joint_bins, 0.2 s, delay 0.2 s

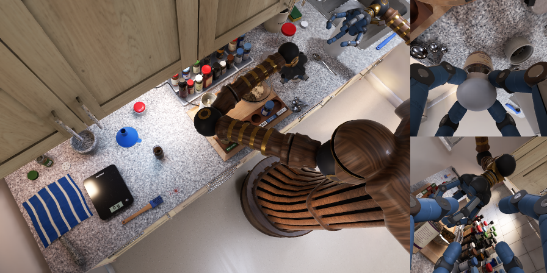R joints 99 56 -94 106 145 -83 -4, 482 -317 348, 0 100 0, 99 0 17, 79, tips 0 -49 179, 50 0 179, 0 49 179, -50 0 179. L joints 33 67 -95 123 69 -69 -81, 489 -124 212, -2 -50 -87, 98 14 -10, 47, tips 0 32 177, 35 -1 179, 1 -36 177, -31 0 176. Torso joints 522. Base. Camera 167 689 1333, 25 -22 -94, -59 -81 3

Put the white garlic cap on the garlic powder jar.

129 128 124 135 125 137 133 103 128 128 128 128 128 128 128 128 128 128 128 128 150 110 130 135 133 134 160 43 128 128 128 128 128 128 128 128 128 128 128 127 127 128 128 128
